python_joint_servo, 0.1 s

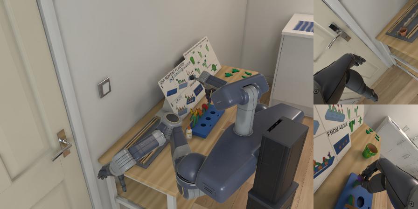R joints 50 87 -86 47 48 -81 78, 600 -564 864, 1 -2 -100, 20 -98 2, 3, tips 16 37 124, 25 54 126, 7 55 125, -10 43 56, -22 42 51. L joints -26 98 76 121 -67 -101 -91, 398 339 951, 0 0 -100, -100 0 0, 96, tips 15 12 123, 21 -106 124, 4 -106 125, -13 -107 122, -28 -104 102. Torso joints 465. Base. Camera -373 765 1891, 63 -55 -55, -69 -72 -5
right.servo_j([0.878, 1.511, -1.504, 0.824, 0.831, -1.408, 1.367])
right.gripper.move(0.003)
right.move_thumb(0.016, 0.037, 0.124)
right.move_index(0.025, 0.054, 0.126)
right.move_middle(0.007, 0.055, 0.125)
right.move_ring(-0.010, 0.043, 0.056)
right.move_little(-0.022, 0.042, 0.051)
left.servo_j([-0.452, 1.708, 1.319, 2.118, -1.166, -1.759, -1.591])
left.gripper.move(0.096)
left.move_thumb(0.015, 0.012, 0.123)
left.move_index(0.021, -0.106, 0.124)
left.move_middle(0.004, -0.106, 0.125)
left.move_ring(-0.013, -0.107, 0.122)
left.move_little(-0.028, -0.104, 0.102)
torso.move(0.465)
base.move(0.000, 0.000, 0.000)

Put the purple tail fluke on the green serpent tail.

right.gripper.move(0.009)
right.move_thumb(0.016, 0.033, 0.124)
right.move_index(0.025, 0.057, 0.126)
right.move_middle(0.007, 0.059, 0.125)
right.move_little(-0.021, 0.041, 0.051)
